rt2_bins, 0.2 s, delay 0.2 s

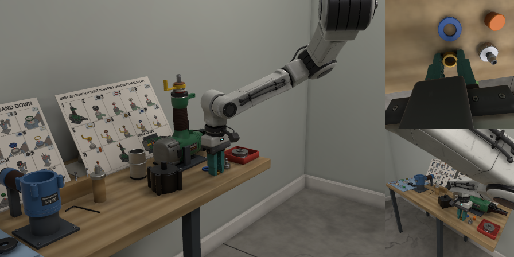R 740 68 14, 0 0 -100, 23 -97 0, 25. Camera -342 912 555, 79 -55 -28, -58 -81 -3

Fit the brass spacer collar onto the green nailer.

0 129 128 147 128 128 128 255
